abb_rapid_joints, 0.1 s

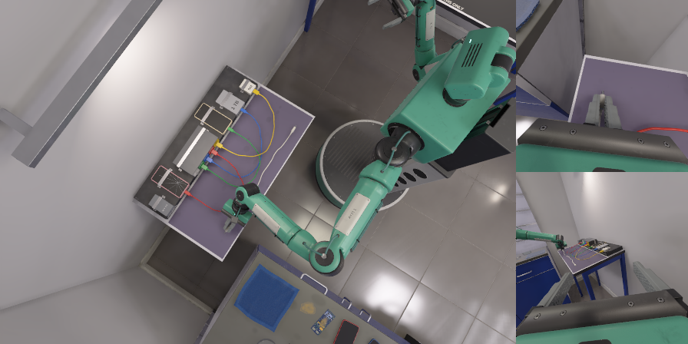R joints 7 14 26 133 -83 87 -34, 440 -224 1055, 40 92 -7, 92 -40 -2, 110. L joints 79 101 -103 103 -141 82 114, 339 803 879, -9 73 -68, 99 13 0, 9. Torso joints 602. Base. Camera 244 712 2238, 11 -12 -99, -75 -66 -1
T_ROB_R: MoveAbsJ [6.6,14.3,25.5,133.3,-83.3,87.5,-34.1], vmax, fine, tool0;
T_ROB_R: g_MoveTo 110.0;
T_ROB_L: MoveAbsJ [79.4,100.6,-102.7,103.1,-140.7,81.7,113.7], vmax, fine, tool0;
T_ROB_L: g_MoveTo 9.4;
Set_torso [601.7];
Set_base [0.0,0.0,0.0];

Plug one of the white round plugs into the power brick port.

T_ROB_L: MoveAbsJ [78.9,101.6,-101.6,103.5,-143.1,76.8,108.3], vmax, fine, tool0;
T_ROB_L: g_MoveTo 0.0;
